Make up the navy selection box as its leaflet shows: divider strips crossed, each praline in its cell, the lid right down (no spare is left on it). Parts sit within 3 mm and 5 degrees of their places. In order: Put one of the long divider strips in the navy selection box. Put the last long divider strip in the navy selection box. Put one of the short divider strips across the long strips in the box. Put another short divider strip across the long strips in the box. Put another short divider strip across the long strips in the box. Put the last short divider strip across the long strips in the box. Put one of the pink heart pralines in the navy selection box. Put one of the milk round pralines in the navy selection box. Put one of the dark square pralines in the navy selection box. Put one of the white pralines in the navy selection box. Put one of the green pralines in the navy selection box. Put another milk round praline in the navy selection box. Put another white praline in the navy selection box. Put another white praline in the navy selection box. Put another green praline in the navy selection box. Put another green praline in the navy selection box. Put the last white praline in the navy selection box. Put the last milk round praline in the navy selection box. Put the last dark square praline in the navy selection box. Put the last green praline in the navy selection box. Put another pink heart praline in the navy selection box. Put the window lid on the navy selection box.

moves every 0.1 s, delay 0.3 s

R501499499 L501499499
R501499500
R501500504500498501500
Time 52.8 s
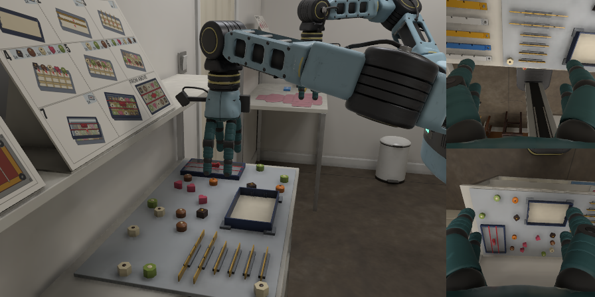C519 R563549529500600500483500401112t519434631i519566631m481566631r481434631e634494558 L502563428500600500517500599112t519566631i519434631m481434631r481566631e557520376

R502500512501496502500e506501502
R503500521501493504500e512502503
R504500530501490505500e518504504 L502500500
R505502538502487507500e523507507
R507504545503483508500e527511508
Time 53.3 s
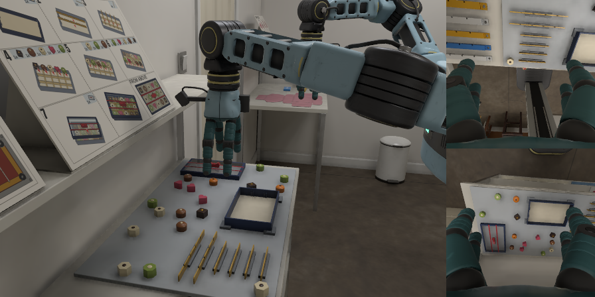C519 R563549531499600500486500401112t519434631i519566631m481566631r481434631e635494558 L502563428500600500517500599112t519566631i519434631m481434631r481566631e557520376

R510507551503479508500e530514510
R513512554504475509500e532519511
R514518554505471509500e533524512 L501499499
R515525550506466509500e531529512
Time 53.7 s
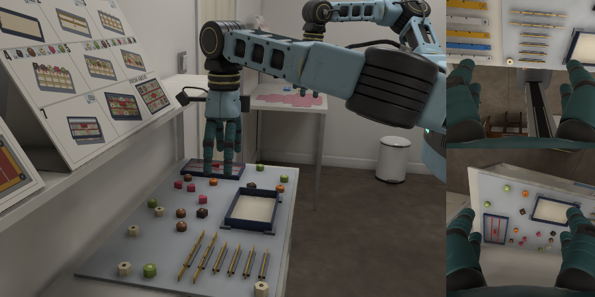C519 R564550545491600500503501400112t519434631i519566631m481566631r481434631e643497561 L502563428500600500517500599112t519566631i519434631m481434631r481566631e557520376

R514533544507461509500
R511540535508456509500e523539513
R506546525509452509500e517543514
R499551513511447510500e510546514
